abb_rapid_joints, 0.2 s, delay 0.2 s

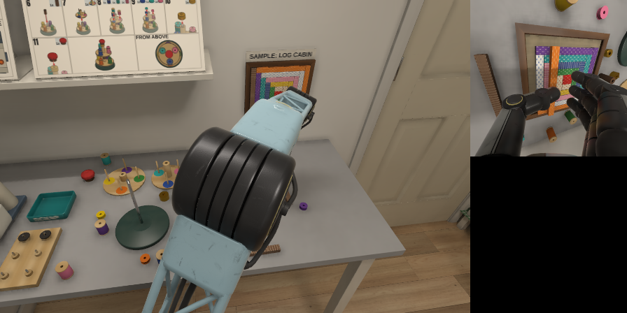R joints 27 28 20 84 8 79 -122, 722 -74 73, -12 33 -94, -34 88 35, 19, tips 0 9 163, 30 51 178, 0 51 178, -30 50 178. Torso joints 142. Camera 92 -165 679, 75 19 -63, 25 -97 1
MoveAbsJ [27.1,28.4,20.1,83.5,8.5,79.4,-121.8], vmax, fine, tool0;
g_MoveTo 18.6;
Set_thumb [0.0,8.7,162.9];
Set_index [30.3,50.6,178.4];
Set_middle [0.0,50.7,178.2];
Set_ring [-30.3,50.4,177.8];
Set_torso [142.0];

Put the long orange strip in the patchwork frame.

MoveAbsJ [27.1,28.3,20.1,82.9,8.5,80.4,-121.6], vmax, fine, tool0;
g_MoveTo 18.5;
Set_thumb [0.0,9.1,162.6];
Set_index [30.3,50.5,178.1];
Set_middle [0.0,50.8,178.2];
Set_ring [-30.3,50.5,177.7];
